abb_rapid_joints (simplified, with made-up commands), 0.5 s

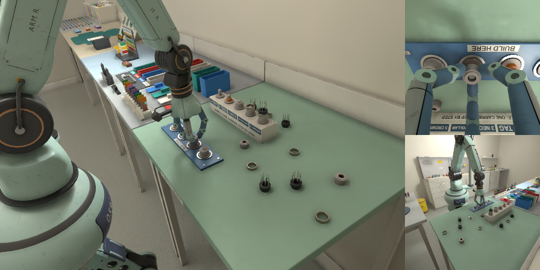R joints -23 19 131 -11 20 -45, 335 144 39, 7 1 -100, 22 97 3, 22, tips 0 -19 146, 16 9 146, -17 10 146. Torso joints 277. Base. Camera 259 -559 497, 13 83 -54, 97 -22 -11
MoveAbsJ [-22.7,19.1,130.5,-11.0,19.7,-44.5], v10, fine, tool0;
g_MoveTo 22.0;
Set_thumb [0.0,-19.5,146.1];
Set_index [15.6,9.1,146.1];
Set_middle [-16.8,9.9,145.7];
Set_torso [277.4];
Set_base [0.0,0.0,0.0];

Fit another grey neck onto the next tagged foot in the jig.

MoveAbsJ [-22.1,20.6,128.0,-6.8,23.7,-49.1], v40, fine, tool0;
g_MoveTo 7.4;
Set_thumb [0.0,-12.1,143.3];
Set_index [5.3,2.7,140.7];
Set_middle [-7.4,4.1,140.6];
